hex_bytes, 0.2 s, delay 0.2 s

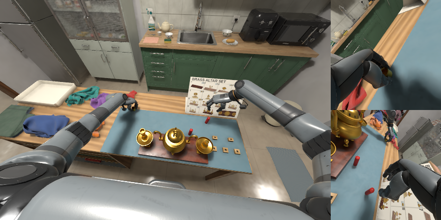R 325 585 450, 0 100 0, -93 0 38, 37, tips 17 20 123, 26 74 124, 6 74 125, -13 41 67. L -264 725 564, 0 100 0, -61 0 -79, 23, tips 16 -26 124, 25 -65 125, 6 -66 124, -13 -42 57. Base. Camera 771, 0 80 60, 100 0 0

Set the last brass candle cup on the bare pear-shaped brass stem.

8008008008008008009CF8008008008008008008008008008008008008048047E2800800800EA2800800800800800800800800800800800800800800800
